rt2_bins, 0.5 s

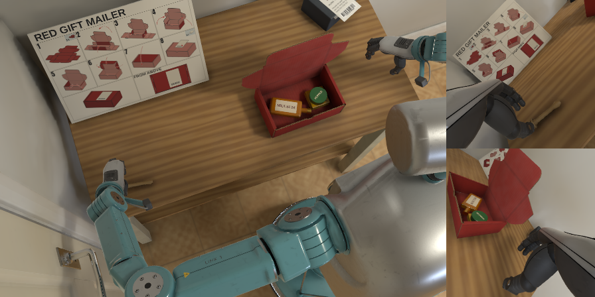R 416 -241 890, 2 1 -100, 90 43 2, 62, tips 16 8 124, 21 85 126, 4 85 125. L 415 544 846, 0 0 -100, -98 21 0, 37, tips 15 -21 124, 21 -73 125, 4 -73 125. Base. Camera 41 438 2139, 26 -13 -96, -42 -91 1

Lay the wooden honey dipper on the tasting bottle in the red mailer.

0 128 128 128 128 128 128 90 128 128 128 128 128 128 128 128 128 125 116 113 128 128 125 182 128 124 128 128 132 128 128 131 129 128 128 128
